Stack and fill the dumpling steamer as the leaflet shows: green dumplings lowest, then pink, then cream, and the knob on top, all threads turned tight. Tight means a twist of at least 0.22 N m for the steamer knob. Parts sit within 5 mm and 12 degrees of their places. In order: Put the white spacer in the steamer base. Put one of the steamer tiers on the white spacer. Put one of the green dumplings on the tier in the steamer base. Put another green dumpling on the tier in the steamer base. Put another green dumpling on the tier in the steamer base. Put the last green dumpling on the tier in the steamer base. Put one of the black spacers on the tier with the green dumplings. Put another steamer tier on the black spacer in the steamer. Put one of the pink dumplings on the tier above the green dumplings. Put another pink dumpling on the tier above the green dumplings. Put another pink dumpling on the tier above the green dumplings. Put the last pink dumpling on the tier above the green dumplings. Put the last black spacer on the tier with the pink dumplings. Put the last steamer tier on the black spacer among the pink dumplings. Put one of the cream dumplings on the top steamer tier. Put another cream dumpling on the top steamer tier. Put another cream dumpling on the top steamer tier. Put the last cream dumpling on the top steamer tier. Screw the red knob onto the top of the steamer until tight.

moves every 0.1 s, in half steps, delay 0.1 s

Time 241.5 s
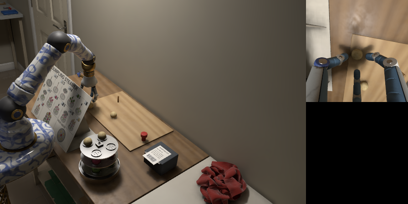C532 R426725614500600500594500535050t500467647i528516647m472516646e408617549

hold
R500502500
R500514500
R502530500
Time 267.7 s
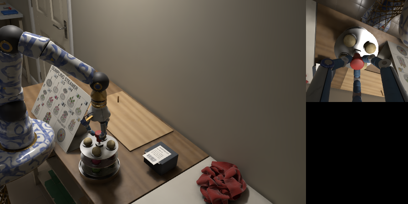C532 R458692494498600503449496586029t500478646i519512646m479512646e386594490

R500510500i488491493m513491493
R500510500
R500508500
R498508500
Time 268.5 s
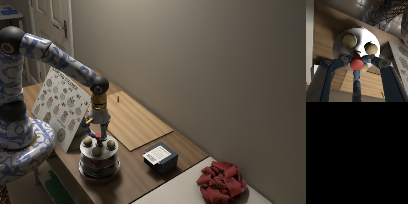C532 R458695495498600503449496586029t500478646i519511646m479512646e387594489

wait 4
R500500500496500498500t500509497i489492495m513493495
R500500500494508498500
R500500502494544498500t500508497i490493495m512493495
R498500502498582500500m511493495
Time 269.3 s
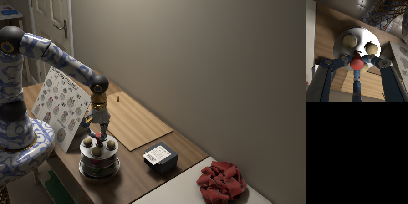C532 R458695495500600501451499587029t500478646i519511646m479512646e387594490

R498500500500602500500m510492495
R498500500500606500500i489494495
R498500502500606500500
R500500502500606500500
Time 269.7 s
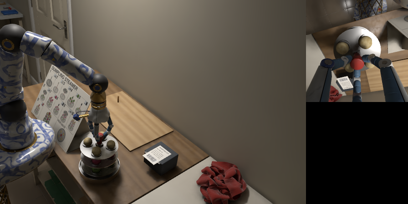C532 R458695495500600500516500599030t500478646i519511646m479512646e386593493

R500500502500606500500
R500500502500606500500
R500500502502606500500
R500500500502606500500
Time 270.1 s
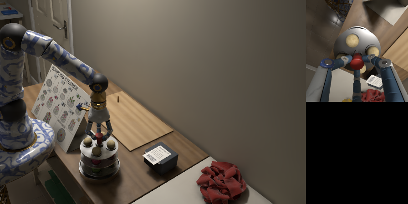C532 R458695495500600499581500558030t500478646i519511646m479512646e387593495

R500500500500606500500
R502500502500606500500e500500498
R502500502500606500500
R502500500500606500500
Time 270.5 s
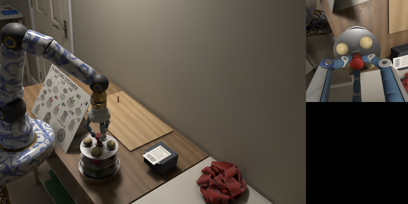C532 R458695495500600500599500483030t500478646i519511646m479512646e387593496

R502500500500604500500
R502500500500606498500
R502500500500606498500t500508497i489495495m510493495
R502500500500606500500
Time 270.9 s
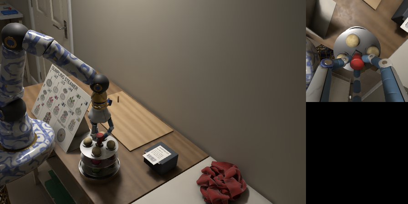C532 R459695495500600500550500413030t500478646i519511646m479512646e387593497

R502500500500606500500
R502500500500606500500
R500500498500606500500
R500500498500606500500
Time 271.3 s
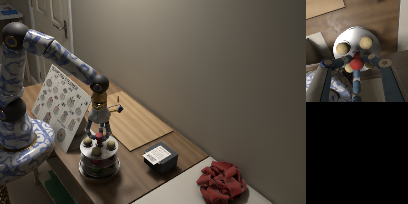C532 R459695495500600500484500401030t500478646i519511646m479512646e388593498

R500500498500604500500
R500500498498606500500
R500500498498606500500e500500498
R500500498500598500500
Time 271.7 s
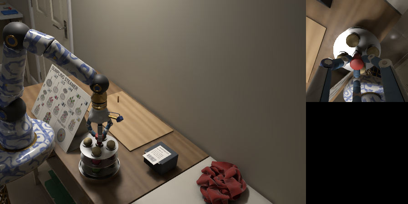C532 R459695495500600500419500441030t500478646i519511646m479512646e388593499

R500500498500562500500
R500500500500524500500i491494496
hold
hold
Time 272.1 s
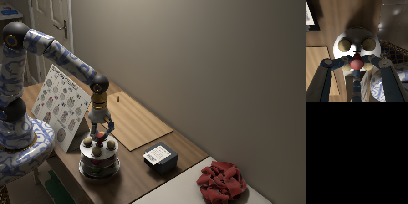C532 R459695495500600500401500485030t500478646i519511646m479512646e388593499

R500498500500498500500t500506498i493496497m508494497
R498498502500488500500t500502499i497499499m503498499
R498498502500452500500t500499500i501500500m499500500
R500498502500412500500t500499500i501500500m499501500
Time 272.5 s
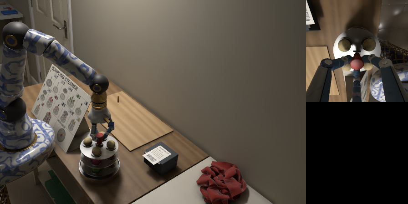C532 R459695495500600500402500482030t500477647i519512646m478511646e387593499

R500500502500392500500t500499500i502501500m498502500
R500500500500390500500t500498500i502501500m498502500
R500500500500390500500t500496500i503502500m497502500
R500500500500390500500m499501500
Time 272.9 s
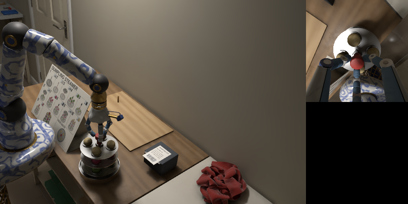C532 R459695495500600500446500416036t500475647i522513646m476513646e387593498

R500500500500388500500t500497500i503501500
R500500500500388500500t500498500i502501500m500501500
R500500500500390500500e499500490
R500500500500390500500m499501501
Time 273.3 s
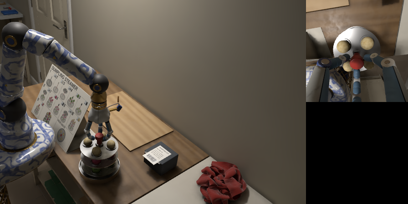C532 R459695495500600500525500403041t500471647i525514647m475514646e387593497

R500500500500388500500i501500500
R500498500500388500500
R500498500500390500500
R500500500500390500500
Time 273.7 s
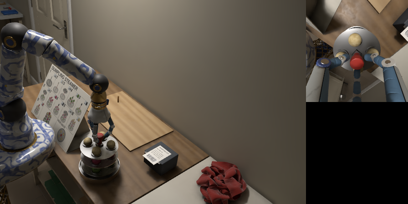C532 R459695495500600500588500453043t500471647i526515647m474515647e387593496

R500500500500390500500
R500500500498390500500e501502488
R500500500498390500500
R500500500500390502500
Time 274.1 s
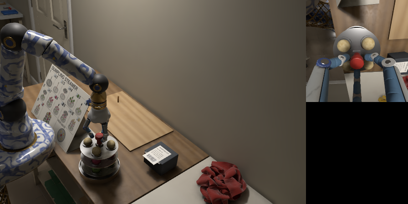C532 R459695495500600500595500532043t500471647i526515647m474515647e387593494

R500500500500388502500
R500500500500388500500
R498500500500390500500
R500500500500390500500
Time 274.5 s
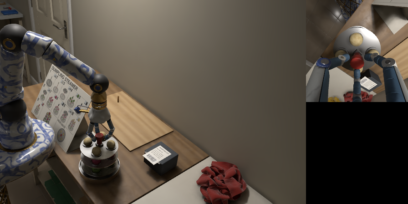C532 R459695495500600500541500591043t500471647i526515647m474515647e387593493

R500500500500390500500
R500498500500390500500e499502486
R500498500500388500500
R500500500500390500500
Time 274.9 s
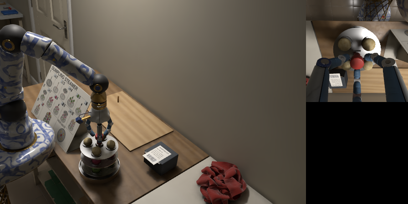C532 R459695495500600500472500596043t500471647i526515647m474515647e387594492

R500500500500390500500
R500500500500396500500
R500500500500434500500
R500500500
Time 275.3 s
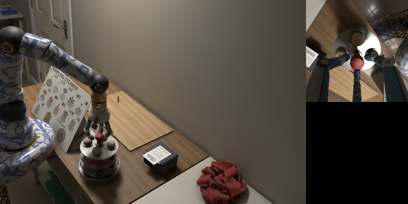C532 R459695495500600500411500546043t500471647i526515647m474515647e387594489

hold
hold
Rt500505500i496498500m505497500
hold
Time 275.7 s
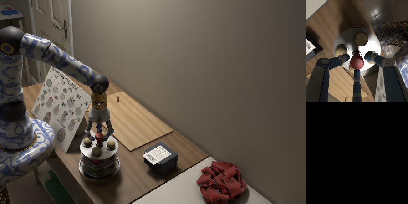C532 R459695495500600500407500537042t500472647i525514647m475515647e387594489

Rt500505500i496498500m505497500
Rt500505500i495498500m505497500
Rt500505500i496498500m505497500
Rt500501500i495497500m501499500
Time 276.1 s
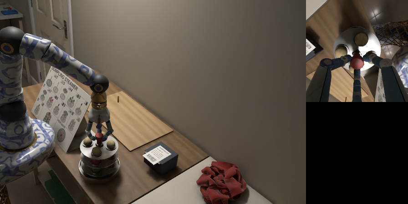C532 R459695495500600500407500537032t500477647i521512647m480512648e387594489

Rt500503498i496497498m505497497
Rt500507497i492495496m509494495
Rm510494495
Rm509495496
R500498500500524500500
R500500500500568500500
R500500500500598500500
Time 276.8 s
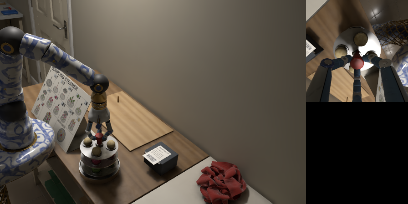C532 R459695495500600500413500549030t500477647i521511647m481512647e387594490

R500498500500610500500e499498508
R500500500500612500500t500508497i490496496m509493496
R498500500500612500500t500509496i489495495m510492495
R498498500500612500500i488495495
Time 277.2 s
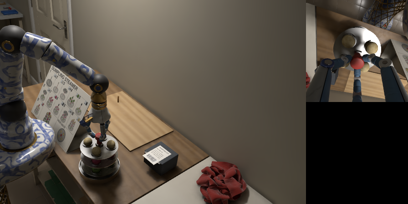C532 R459695495500600500465500594030t500477647i521511647m481512647e387594491

R500498500500610500500m511492495
R500498500500610500500
R500498500500612500500
R500500500500612500500
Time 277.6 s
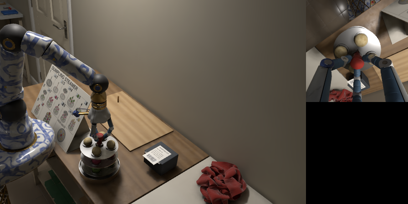C532 R459695495500600500544500590030t500477646i520511646m480511647e387593494

R500498500500612500500
R500498500500612500500
R500500500500612500500
R500498500500610500500e498500500
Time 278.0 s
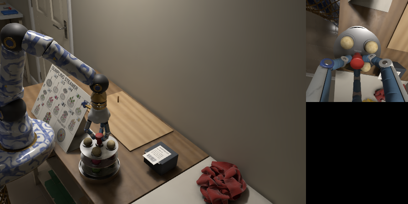C532 R459695495500600500596500528030t500477646i520511646m480511647e387593496

R500498500500612500500
R500500500500612498500
R500498500500610498500
R500498500500612500500
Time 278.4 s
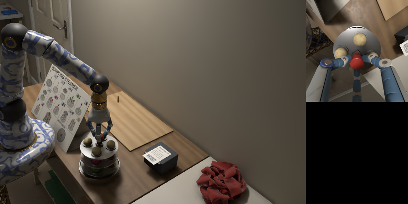C532 R459695495500600500586500449030t500477646i520511646m481511647e387593496

R500500500500612500500
R500498500500610500500
R500498500500610498500
R500500500500610498500
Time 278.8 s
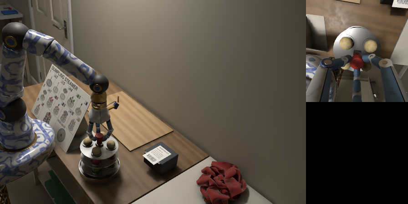C532 R458695495500600500521500402030t500477646i520511646m480511647e388593497

R500498500500612500500
R500498500500612500500
R500500500500612500500
R500498500500612500500e500500496
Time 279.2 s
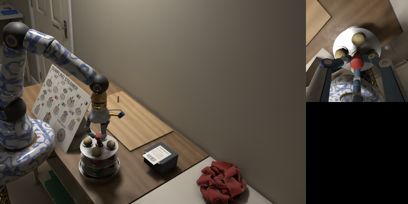C532 R458695495500600500434500425030t500477646i520511646m480511647e387593499

R500498500500610500500
R500498500500586500500
R500498500500544500500
hold
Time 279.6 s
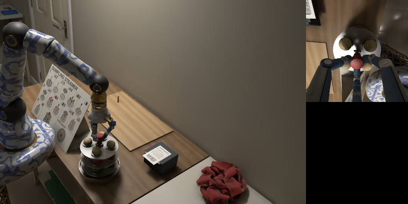C532 R459695495500600500401500483030t500477646i520511646m480511647e388593499

Rt500506498i493496497m507495497
hold
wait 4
R500498500500498500500t500503499i496498499m504497499
R500498500500488500500t500501500i499500500m501500500
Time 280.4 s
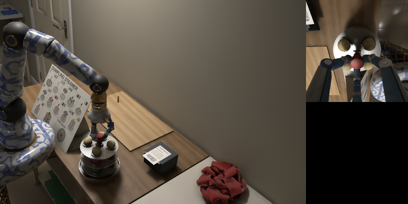C532 R458695495500600500401500485030t500477647i520511646m480511647e388593499

R500498500500452500500t500499500i501500500m499501500
R500500500500414500500t500498500i502500500m499501500
R500500500500394500500t500497499i502500499m498501499
R500500500500388500500t500497500i503501500m498502500
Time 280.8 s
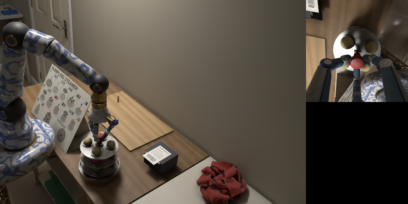C532 R459695495500600500412500453033t500475647i521512647m479512647e388593498

R500500500500388500500t500496500i504503500m496503500
R498500500500390500500i503502500
R498500500500390500500m497501500
R500498500500390500500m499500499
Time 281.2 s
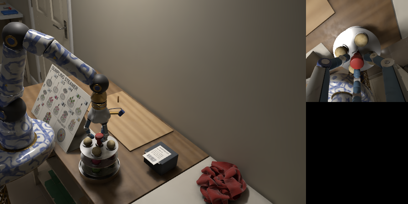C532 R458695495500600500484500401042t500471647i525514647m475515647e387593498

R502500500500388500500
R500500500500390500500e499500488
R500500500500390500500
R500498500500390500500
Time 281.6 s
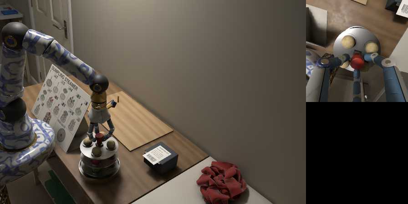C532 R458695495500600500561500421043t500471647i525515646m475514646e387593496

R500500502500388500500
R500500500500390502500
R500500498500390502500
R502500500500390500500
